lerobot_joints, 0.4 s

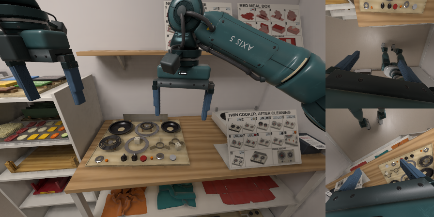R joints 108 4 -69 77 -77 115 -101, 415 26 433, 0 0 -100, 0 100 0, 110. L joints -4 133 35 104 139 -101 34, 328 296 493, 0 0 -100, 0 -100 0, 110. Torso joints 494. Base. Head 11 27. Camera 119 17 592, 88 17 -45, 19 -98 0
{"right_j1.pos": 107.5, "right_j2.pos": 4.5, "right_j3.pos": -68.8, "right_j4.pos": 77.0, "right_j5.pos": -76.6, "right_j6.pos": 115.2, "right_j7.pos": -101.2, "right_grip.pos": 100, "left_j1.pos": -3.8, "left_j2.pos": 132.6, "left_j3.pos": 35.3, "left_j4.pos": 103.7, "left_j5.pos": 139.4, "left_j6.pos": -101.5, "left_j7.pos": 34.5, "left_grip.pos": 100, "t1.pos": 494.0, "forward.pos": 0.0, "left.pos": 0.0, "turn_left.pos": 0.0, "pan.pos": 10.7, "tilt.pos": 26.7}

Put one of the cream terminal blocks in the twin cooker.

{"right_j1.pos": 107.5, "right_j2.pos": 4.5, "right_j3.pos": -68.8, "right_j4.pos": 76.9, "right_j5.pos": -76.6, "right_j6.pos": 115.2, "right_j7.pos": -101.3, "right_grip.pos": 100, "left_j1.pos": -3.9, "left_j2.pos": 132.7, "left_j3.pos": 35.3, "left_j4.pos": 103.5, "left_j5.pos": 139.4, "left_j6.pos": -101.5, "left_j7.pos": 34.4, "left_grip.pos": 100, "t1.pos": 494.1, "forward.pos": 11.9, "left.pos": -18.0, "turn_left.pos": 4.7, "pan.pos": 10.7, "tilt.pos": 26.7}
